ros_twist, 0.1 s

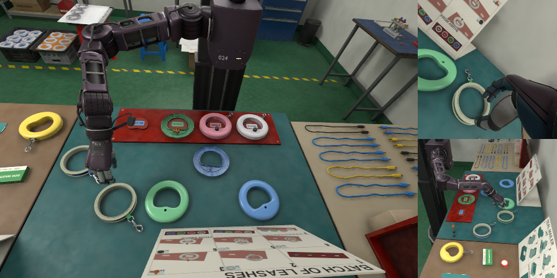R 547 -387 106, 0 0 -100, 100 -1 0, 34, tips 12 16 105, 20 62 105, 6 62 105, -8 34 55, -18 33 50. Base. Camera 854 -172 648, -63 11 -77, 6 99 10

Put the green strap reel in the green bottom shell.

twist: {linear: {x: -0.012, y: -0.003, z: -0.024}, angular: {x: 0.00, y: 0.00, z: 0.00}}
gripper: {position: 0.033}
thumb: {thumb_x: 0.004, thumb_y: 0.015, thumb_z: 0.000}
index: {index_x: 0.003, index_y: -0.012, index_z: -0.004}
middle: {middle_x: 0.000, middle_y: 0.000, middle_z: 0.000}
ring: {ring_x: 0.000, ring_y: 0.000, ring_z: 0.000}
little: {little_x: 0.000, little_y: 0.000, little_z: 0.000}
cmd_vel: {linear: {x: 0.000, y: 0.000}, angular: {z: 0.00}}
